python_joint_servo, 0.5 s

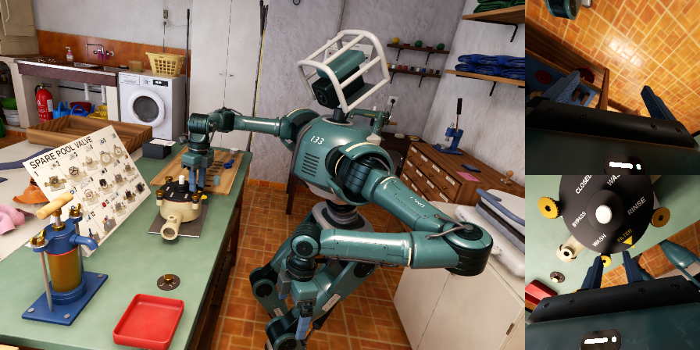R joints 89 20 -80 90 -91 100 112, 469 -47 977, 0 0 -100, -67 -74 0, 35. L joints 101 100 -115 129 -101 80 -149, 281 403 853, 0 0 -100, 0 100 0, 110. Torso joints 359. Base. Camera 571 916 1437, -29 -88 -38, -96 27 12
right.servo_j([1.557, 0.351, -1.389, 1.569, -1.584, 1.747, 1.955])
right.gripper.move(0.035)
left.servo_j([1.756, 1.739, -2.014, 2.256, -1.761, 1.390, -2.600])
left.gripper.move(0.110)
torso.move(0.359)
base.move(0.000, 0.000, 0.000)

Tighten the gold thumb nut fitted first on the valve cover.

right.servo_j([1.553, 0.408, -1.384, 1.625, -1.577, 1.750, 1.131])
